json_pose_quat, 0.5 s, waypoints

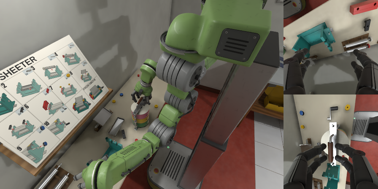R 316 74 1014, 24 1 -97, -97 -9 -24, 22, tips 18 -19 147, 18 19 146, -18 19 146, -18 -19 147. L 282 506 996, 51 -11 -85, 33 94 7, 118, tips 19 67 147, 18 -67 147, -18 -67 147, -18 67 147. Base. Camera -28 598 1679, 38 -60 -70, -86 -52 -2
{"right": {"position": [0.316, 0.074, 1.014], "rotation": [0.086, -0.733, 0.669, -0.088], "gripper": 0.022, "thumb": [0.018, -0.019, 0.147], "index": [0.018, 0.019, 0.146], "middle": [-0.018, 0.019, 0.146], "ring": [-0.018, -0.019, 0.147]}, "left": {"position": [0.282, 0.506, 0.996], "rotation": [0.271, 0.171, 0.947, -0.012], "gripper": 0.118, "thumb": [0.019, 0.067, 0.147], "index": [0.018, -0.067, 0.147], "middle": [-0.018, -0.067, 0.147], "ring": [-0.018, 0.067, 0.147]}, "base": [0.000, 0.000, 0.000]}

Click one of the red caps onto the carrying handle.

{"right": {"position": [0.308, 0.135, 1.037], "rotation": [0.070, -0.718, 0.690, -0.059], "gripper": 0.027, "thumb": [0.018, -0.022, 0.147], "index": [0.018, 0.021, 0.146], "middle": [-0.018, 0.022, 0.146], "ring": [-0.018, -0.022, 0.147]}, "left": {"position": [0.283, 0.506, 0.996], "rotation": [0.267, 0.172, 0.948, -0.011], "ring": [-0.018, 0.066, 0.147]}, "base": [-0.001, -0.001, 0.000]}
